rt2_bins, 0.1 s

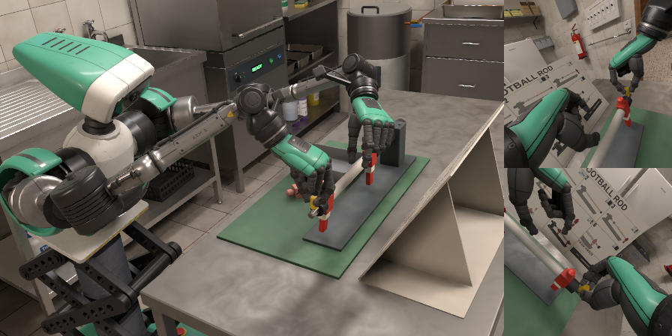R 675 -39 139, 1 1 -100, 100 8 1, 5, tips 16 36 124, 25 56 124, 5 56 125, -10 43 56, -22 42 51. L 723 101 157, -5 -44 -90, -67 69 -29, 29, tips 15 -16 124, 15 -77 125, 7 -43 74, -10 -40 66, -21 -39 60. Base. Camera 1001 -807 647, -45 76 -46, 88 46 -10

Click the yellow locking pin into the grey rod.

0 128 128 127 128 128 128 255 128 128 128 128 128 128 128 128 128 128 128 128 128 128 128 128 128 128 128 128 128 177 128 128 128 128 128 128 128 128 128 128 128 128 128 128 128 128 128 128
